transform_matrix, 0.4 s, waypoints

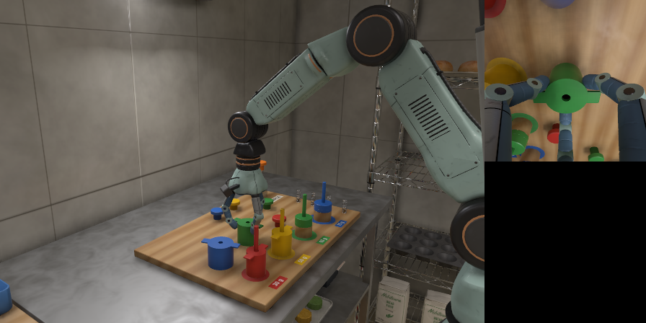R 468 30 72, 0 -1 -100, 91 -42 0, 48, tips 0 -31 146, 28 16 146, -29 17 146. Base. Camera -92 721 477, 62 -74 -26, -76 -64 0
matrix: 0.421 0.907 -0.004 0.468 0.907 -0.421 -0.005 0.030 -0.006 -0.002 -1.000 0.072; gripper: 0.048; thumb: 0.000 -0.031 0.146; index: 0.028 0.016 0.146; middle: -0.029 0.017 0.146
base: 0.000 0.000 0.000

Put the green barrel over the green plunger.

matrix: 0.305 0.952 -0.005 0.467 0.952 -0.305 -0.002 0.028 -0.003 -0.004 -1.000 0.106; gripper: 0.033; thumb: 0.000 -0.018 0.142; index: 0.012 0.007 0.140; middle: -0.012 0.007 0.140
